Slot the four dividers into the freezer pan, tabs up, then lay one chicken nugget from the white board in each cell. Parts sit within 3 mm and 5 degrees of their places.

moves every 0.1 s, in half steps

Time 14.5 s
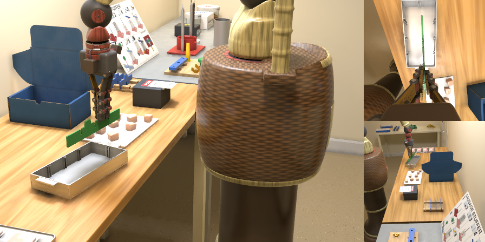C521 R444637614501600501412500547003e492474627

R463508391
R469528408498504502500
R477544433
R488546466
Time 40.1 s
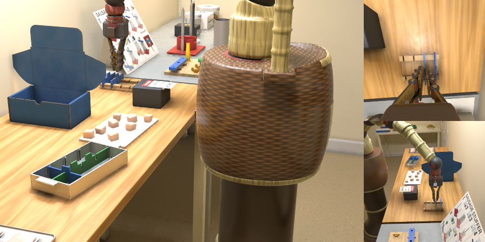C521 R438652793500600500406500533008e491522724

R502528498
R502516498
R502502498
hold
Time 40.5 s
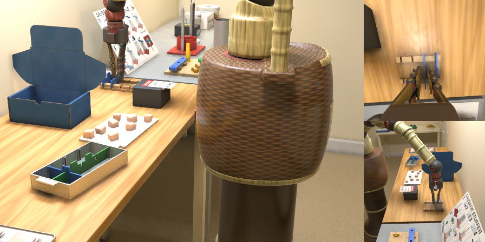C521 R437656793500600500406500533016e490525724

hold
hold
hold
R502496498500500500484
hold
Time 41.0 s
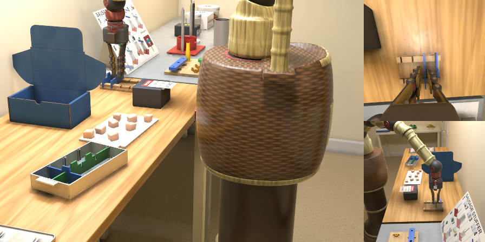C521 R437656793500600500406500533016e490525724

hold
hold
hold
hold
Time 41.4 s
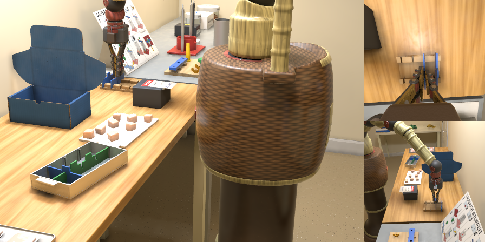C521 R437656793500600500406500533004e490525724

hold
hold
R502482498
R502458498
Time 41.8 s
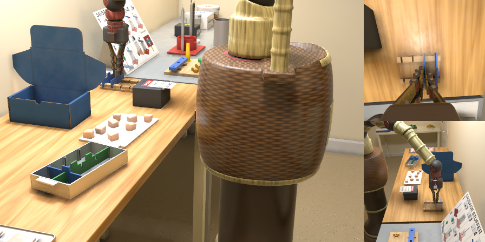C521 R437655793500600500406500533003e490525724

R504428491
R506408479
R512408455500498500500
R517424426500494500500
